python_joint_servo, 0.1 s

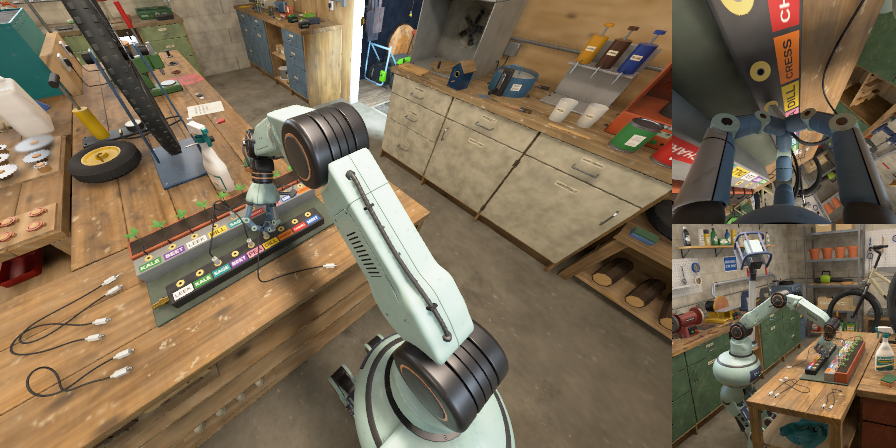R joints 0 42 72 -158 -84 33, 497 94 959, -39 37 -84, -65 54 54, 0, tips 0 -6 130, 8 4 133, -9 5 133. Torso joints 266. Base. Camera 33 165 1509, 50 -37 -78, -60 -80 0
arm.servo_j([0.001, 0.731, 1.256, -2.756, -1.458, 0.572])
arm.gripper.move(0.000)
arm.move_thumb(0.000, -0.006, 0.130)
arm.move_index(0.008, 0.004, 0.133)
arm.move_middle(-0.009, 0.005, 0.133)
torso.move(0.266)
base.move(0.000, 0.000, 0.000)

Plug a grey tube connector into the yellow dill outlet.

arm.servo_j([-0.002, 0.742, 1.255, -2.756, -1.447, 0.570])
arm.move_thumb(0.000, 0.001, 0.125)
arm.move_index(-0.009, -0.005, 0.119)
arm.move_middle(0.006, -0.003, 0.120)
